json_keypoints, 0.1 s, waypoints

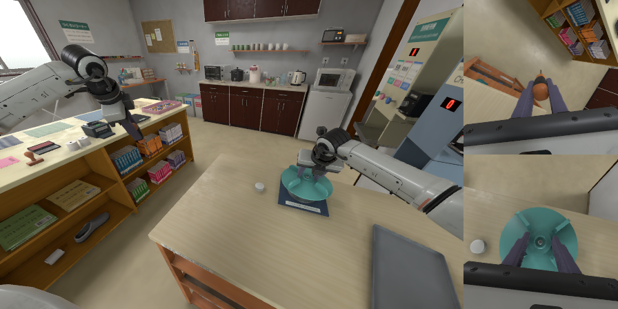R 716 -73 106, 50 3 -86, 6 -100 0, 53. L 500 560 279, 39 27 -88, 60 65 47, 28. Base. Camera 152 34 531, 77 32 -56, 38 -92 0
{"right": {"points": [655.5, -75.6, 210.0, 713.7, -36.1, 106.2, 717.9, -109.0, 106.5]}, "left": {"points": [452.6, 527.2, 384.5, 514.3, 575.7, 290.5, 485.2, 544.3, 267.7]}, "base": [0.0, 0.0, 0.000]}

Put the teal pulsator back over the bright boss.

{"right": {"points": [655.5, -75.9, 203.3, 713.8, -41.0, 99.6, 718.0, -103.9, 99.8]}, "left": {"points": [453.1, 526.3, 384.7, 511.6, 571.4, 288.1, 488.4, 546.5, 270.1]}}
